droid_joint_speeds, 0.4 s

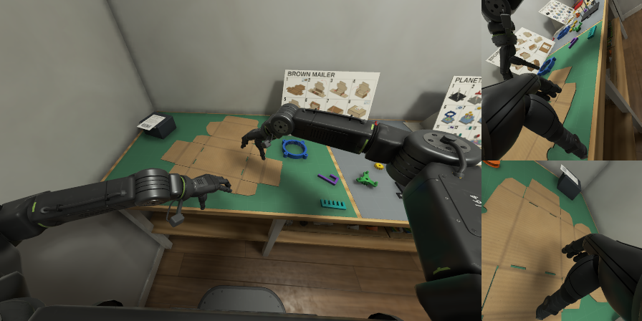R joints 88 31 -94 89 81 -48 11, 578 -27 97, 0 -1 -100, 64 77 -1, 81, tips 13 -11 103, 18 89 104, 4 89 106, -11 90 102, -24 88 86. L joints 56 64 -74 139 50 -45 25, 387 90 73, 12 -17 -98, -56 80 -21, 81, tips 13 10 103, 18 -89 104, 3 -89 105, -11 -90 102, -24 -88 86. Torso joints 656. Base. Head 2 47. Camera 133 3 525, 68 2 -73, 4 -100 0

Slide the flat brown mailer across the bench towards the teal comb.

[-0.11, -0.45, 0.16, -0.68, 0.35, -0.12, -0.76, 0.00, 0.000, 0.000, 0.000, 0.000, 0.000, 0.000, 0.000, 0.000, 0.000, 0.000, 0.000, 0.000, 0.000, 0.000, 0.000, 0.00, 0.00, 0.00, 0.01, -0.01, -0.01, 0.01, 0.00, 0.000, 0.000, 0.000, 0.000, 0.000, 0.000, 0.000, 0.000, 0.000, 0.000, 0.000, 0.000, 0.000, 0.000, 0.000, 0.000, 0.000, 0.000, 0.000, 0.00, 0.00]
